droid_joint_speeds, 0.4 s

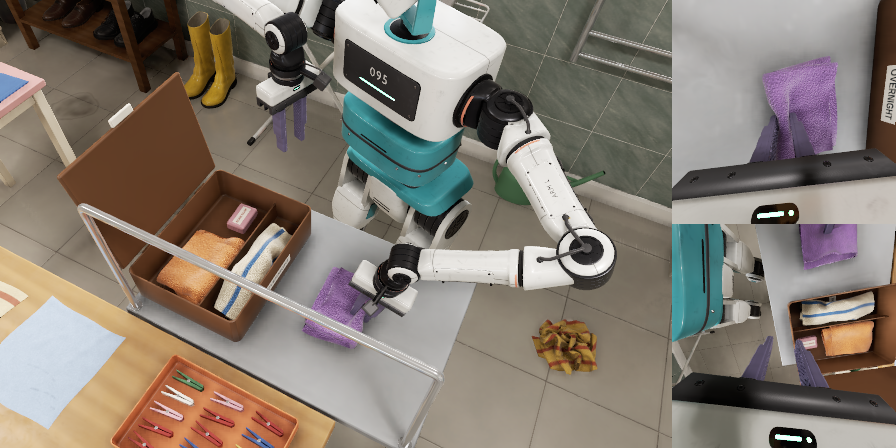R joints 120 36 -94 127 -63 86 -1, 297 -105 272, 0 0 -100, 100 3 0, 41. L joints 81 65 -108 120 -104 55 -102, 378 219 20, 9 -24 -97, 33 -91 26, 22. Torso joints 386. Base. Camera 829 547 1066, -44 -42 -79, -72 69 4

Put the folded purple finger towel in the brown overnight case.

[0.00, 0.00, 0.00, 0.00, 0.00, 0.00, 0.00, 0.68, -0.01, 0.01, 0.01, 0.00, 0.00, -0.04, -0.01, 0.93, 0.000, 0.000, 0.000, 0.000]
